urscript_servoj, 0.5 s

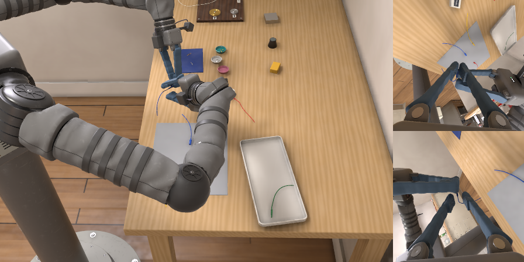R joints 57 61 -72 105 -67 59 1, 477 -131 942, 0 87 -50, 1 -50 -87, 20. L joints 78 12 -82 78 -102 86 32, 514 -118 940, -22 -49 -85, 0 -87 50, 1. Camera -94 -1005 1872, 41 54 -73, 76 -64 -5
servoj([0.9972, 1.0700, -1.2570, 1.8372, -1.1681, 1.0250, 0.0249]) # right
rq_move(214) # right
servoj([1.3573, 0.2154, -1.4325, 1.3554, -1.7848, 1.4995, 0.5627]) # left
rq_move(252) # left

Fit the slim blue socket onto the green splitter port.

servoj([0.9935, 1.0566, -1.2624, 1.8396, -1.1777, 1.0069, 0.0412]) # right
rq_move(255) # left
